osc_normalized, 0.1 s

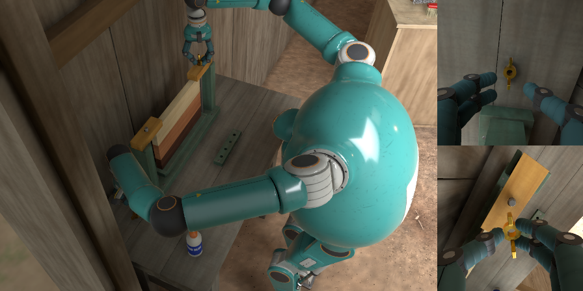R 532 -172 315, -1 0 -100, -82 -57 1, 11, tips 0 -15 145, 12 14 146, -12 11 146. L 541 301 71, 0 1 -100, 100 8 0, 31, tips 0 24 145, 12 -24 147, -12 -23 146. Base. Camera -11 824 1162, 28 -60 -75, -91 -42 0

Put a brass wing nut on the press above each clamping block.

[0.000, 0.000, 0.000, 0.000, 0.000, 0.000, 1.00, 0.000, 0.000, 0.000, 0.000, 0.000, 0.000, 0.000, 0.000, 0.000, 0.000, -0.001, -0.032, -0.006, -0.003, -0.007, 0.50, 0.000, 0.000, 0.000, 0.000, 0.000, 0.000, 0.000, 0.000, 0.000, 0.000, 0.000, 0.000]
